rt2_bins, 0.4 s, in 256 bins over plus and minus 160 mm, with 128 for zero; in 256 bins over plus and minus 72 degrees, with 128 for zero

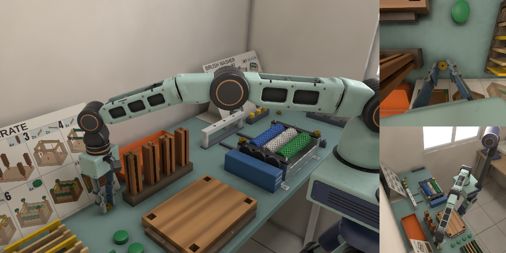R 571 446 29, 0 0 -100, -24 97 0, 26. Base. Camera -110 820 654, 61 -66 -45, -73 -68 0

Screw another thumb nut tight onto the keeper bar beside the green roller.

0 128 128 158 128 128 128 255 128 128 128
